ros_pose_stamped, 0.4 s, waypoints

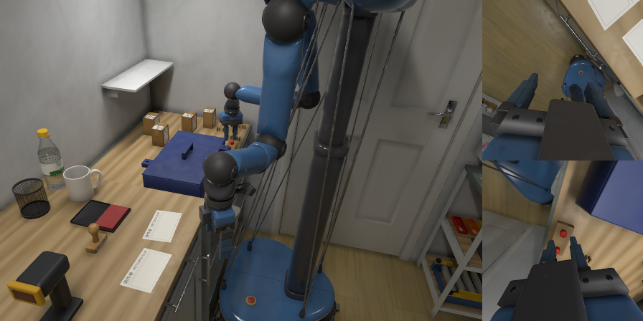R 302 -227 897, 0 0 -100, 87 49 0, 30. L 160 510 1000, 0 0 -100, 56 -83 0, 94. Base. Camera 11 1117 1639, 14 -83 -53, -98 -21 6
right_pose: {position: {x: 0.3019, y: -0.2271, z: 0.8973}, orientation: {x: -0.503, y: -0.865, z: 0.000, w: 0.002}}
right_gripper: {position: 0.0296}
left_pose: {position: {x: 0.1602, y: 0.5104, z: 0.9995}, orientation: {x: 0.955, y: 0.295, z: -0.001, w: 0.000}}
left_gripper: {position: 0.0940}
base: {forward: 0.0000, left: 0.0000, turn_left: 0.000}

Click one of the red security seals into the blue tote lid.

right_pose: {position: {x: 0.3049, y: -0.2264, z: 0.8512}, orientation: {x: -0.503, y: -0.864, z: 0.000, w: 0.001}}
base: {forward: -0.0001, left: 0.0000, turn_left: 0.000}
